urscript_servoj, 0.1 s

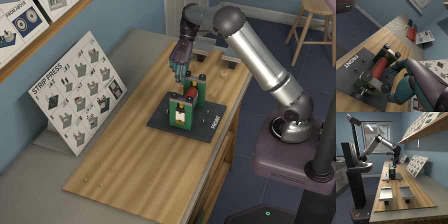R joints 2 45 -44 82 -125 -96 35, 495 -144 170, 0 0 -100, 0 100 0, 53, tips 6 13 123, 24 81 126, 6 80 125, -10 40 66, -21 39 59. Torso joints 654. Base. Camera 14 1202 1237, 28 -70 -66, -93 -38 0
servoj([0.0359, 0.7782, -0.7710, 1.4341, -2.1830, -1.6778, 0.6127])
rq_move(114)
set_thumb([0.006, 0.013, 0.123])
set_index([0.024, 0.081, 0.126])
set_middle([0.006, 0.080, 0.125])
set_ring([-0.010, 0.040, 0.066])
set_little([-0.021, 0.039, 0.059])
set_torso([0.654])
set_base([0.000, 0.000, 0.0000])

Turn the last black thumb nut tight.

servoj([0.0376, 0.7711, -0.7750, 1.4483, -2.1903, -1.6772, 0.6023])
rq_move(105)
set_thumb([0.012, 0.009, 0.124])
set_base([0.000, 0.000, 0.0002])
